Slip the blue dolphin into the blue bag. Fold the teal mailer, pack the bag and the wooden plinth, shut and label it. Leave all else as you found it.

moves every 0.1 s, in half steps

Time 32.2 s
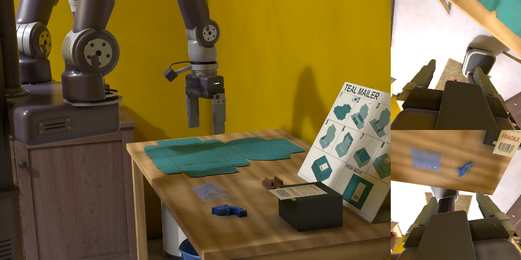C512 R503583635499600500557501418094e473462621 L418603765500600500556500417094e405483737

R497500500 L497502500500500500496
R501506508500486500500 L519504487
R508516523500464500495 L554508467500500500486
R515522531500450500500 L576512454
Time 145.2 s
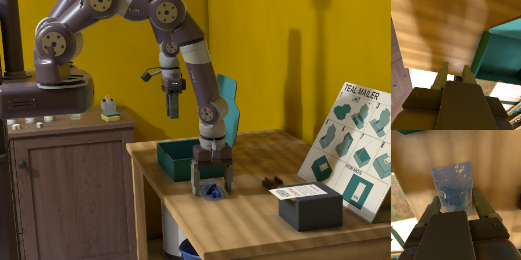C512 R506633672495599517596500526079e483512662 L478602781500600500525500403036e450482774

hold
R498498499500500500495
hold
R498500499501500498495
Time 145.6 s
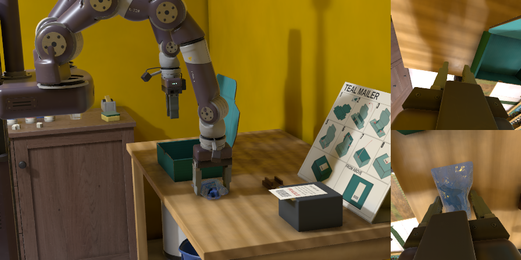C512 R506633672495599516596500526070e483512662 L478602781499600500525500403036e450482774

hold
R499498498500500500495
hold
R498500499500500500495
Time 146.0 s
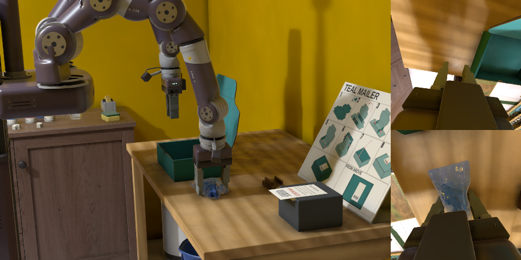C512 R506633672495599517596500526060e483512662 L478602781499600500525500403036e450482774

hold
R498498499500500500495
hold
R498500499500500500495
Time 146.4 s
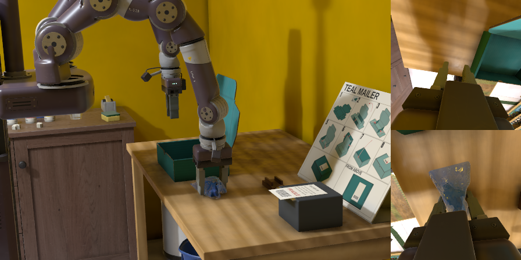C512 R506633672495599516596500526051e483512662 L478602781499600500525500403036e450482774

hold
R499498498500500500495
hold
R498500499501500498495
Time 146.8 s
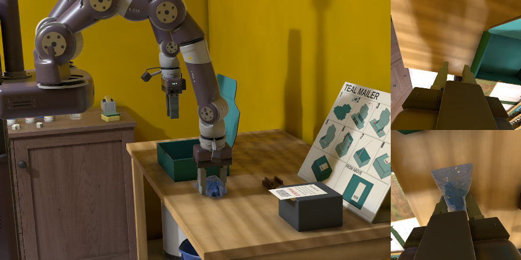C512 R506633672495599516596500526044e483512662 L478602781499600500525500403036e450482774

hold
R498498499502500501495
hold
R498500499500500500495
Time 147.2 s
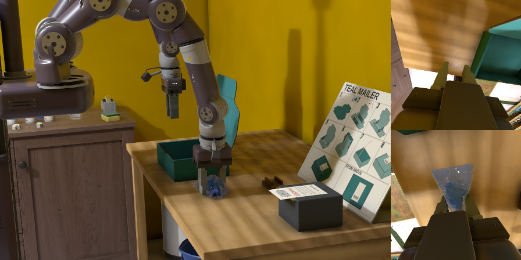C512 R506633672495598517596500526040e482512662 L478602781499600500525500403036e450482774

hold
hold
hold
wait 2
R500498500
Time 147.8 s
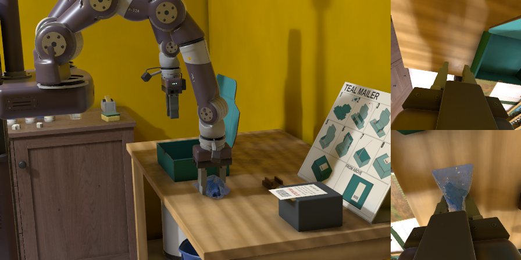C512 R506633672495598517596500526040e482512662 L478602781499600500525500403036e450482774

hold
R498498499
hold
hold
R497460503500504500500
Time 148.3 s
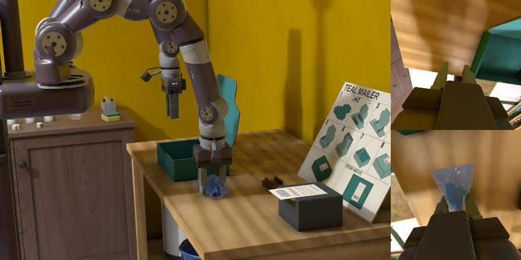C512 R506633673495598517597500526040e482512662 L478603781499600500525500403036e450482774

R497424512499512502500
R494424529500530506500
R491444547501548511500
R492456556501556513500
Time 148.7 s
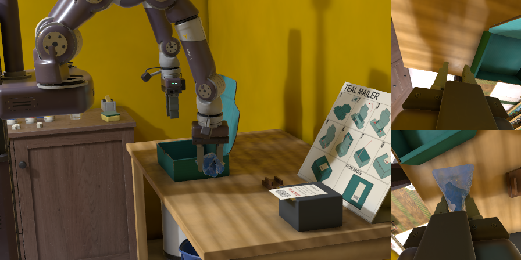C512 R505618680496598517600505500037e479499667 L478602781499600500525500403036e450482773

R491460560501560513505
R491460560501560511505
R489462561501558511500
R486470571500556508505
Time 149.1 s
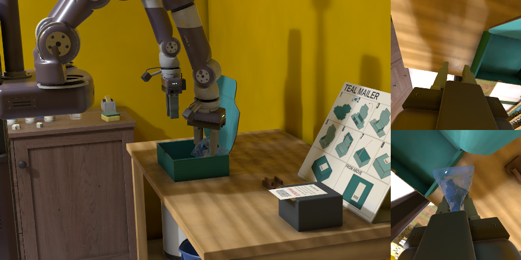C512 R503610693496598519589512457033e476492675 L478602781499600500525500403036e450482773

R483482580496552507505
R478492590495546505505
R477498595491544502500
R474500597491544502500
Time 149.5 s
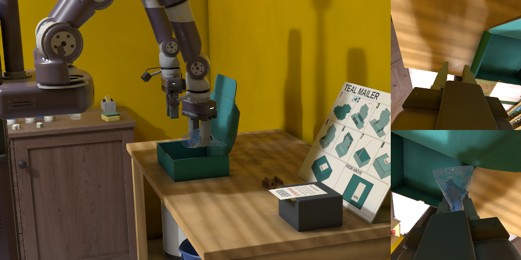C512 R499609713499599513568510428032e473489690 L478602781499600500525500403036e450482773

R474500597491544502505
R476500597491542502500
R476500597491542502500
R477502595491542502500
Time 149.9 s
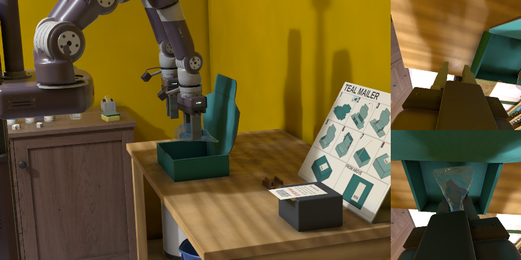C512 R493610734500600505542504409032e467491707 L478603781499600500525500403036e450482773

R477510587491538502500
R482538562494528500500
R491566533498516499505
R497580512
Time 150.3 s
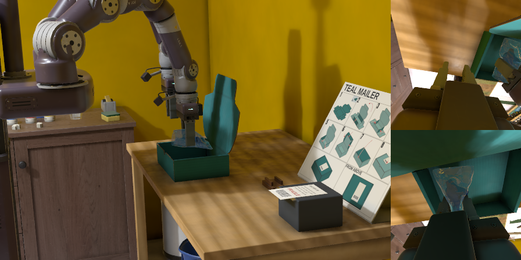C512 R490620746500600499525500403032e465501718 L478603781500600500525500403036e450482773

R499582502
R499566498
R499544498
R499520496
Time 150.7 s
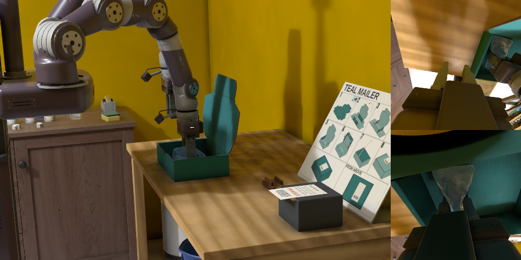C512 R490632746500600500525500403032e467513721 L478602781500600500525500403036e450482773

hold
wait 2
R499502496
hold
R497502495499502502540
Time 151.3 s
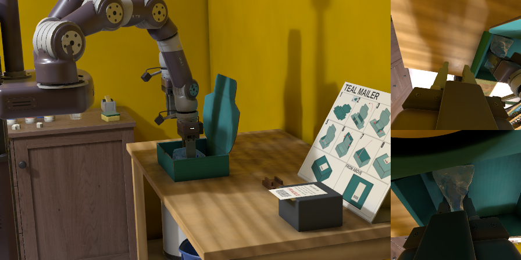C512 R490632746501600500525500403032e467514721 L478603781500600500525500403036e450482773

R497502495499502502540
R499500496500500500539
hold
R499476498
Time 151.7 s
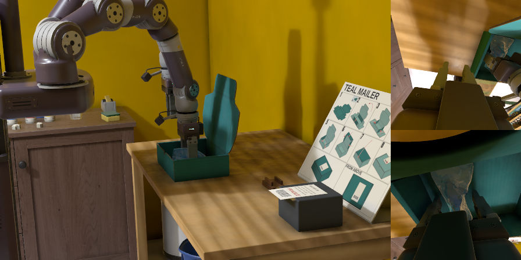C512 R490633746500600500525500403076e467514720 L478603781499600500525500403036e450482773

R499432498
R500402494500498500500
R502398486500494500500
R506420464504482501500
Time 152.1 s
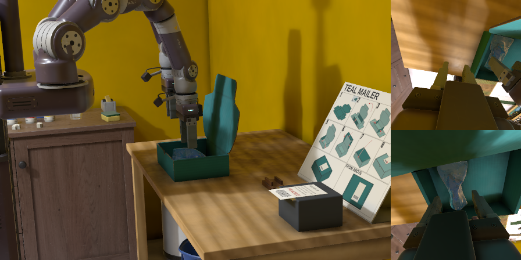C512 R491615745501600501527501404076e464499717 L478603781499600500525500403036e450482773

R515454434508466500500
R523480407511452499500
R524492395513446498500
R523496392513446498500
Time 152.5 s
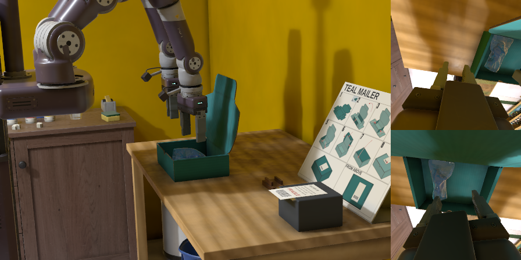C512 R495609728500600510556508417076e468490703 L478603781499600500525500403036e450482773

R523496392513446498500
R525496393513444498500
R528498394509442496500
R536500396506440493500
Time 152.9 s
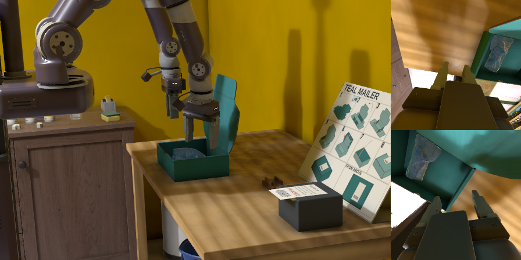C512 R501609705496598519585514448076e474490684 L478602781500600500525500403036e450482774

R543502400505438491500
R548504404503436488500e528518437 Le500502500
R552506407502438486500
R562510422499446487500
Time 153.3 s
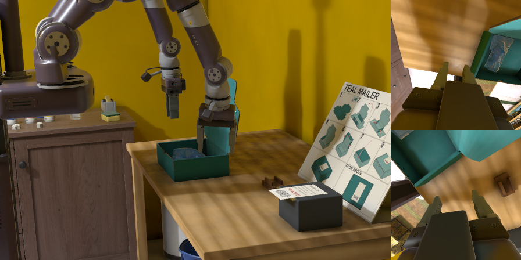C512 R512609685495598521599507493076e479494669 L478602781500600500525500403036e450482773

R578518452496460491500
R594526477494472492500
R604530492491482493500
R609530498491486493496
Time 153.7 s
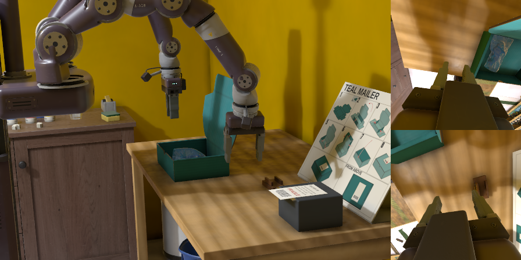C512 R531615679495598517599503516076e487507667 L478602781500600500525500403036e450482773

R611530498493486494500
R587526500495488495500
R542514499497494495500
hold
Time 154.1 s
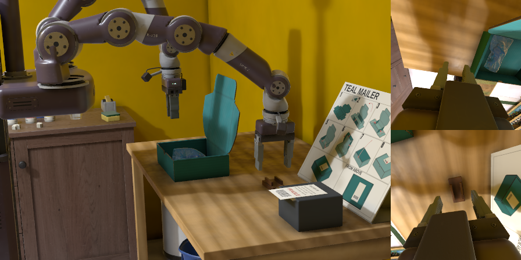C512 R549620679495599514597501525072e492527668 L479603781499600500525500403036e450482773

hold
R498498501
hold
hold
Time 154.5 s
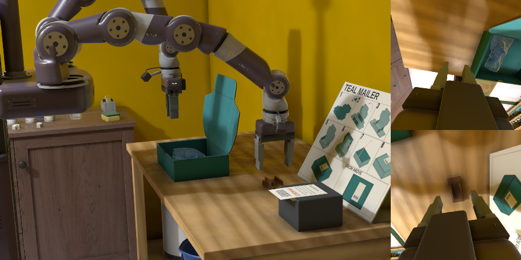C512 R549620679496599514597500524072e492526668 L478602781499600500525500403036e450482773

hold
hold
hold
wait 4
R497534503
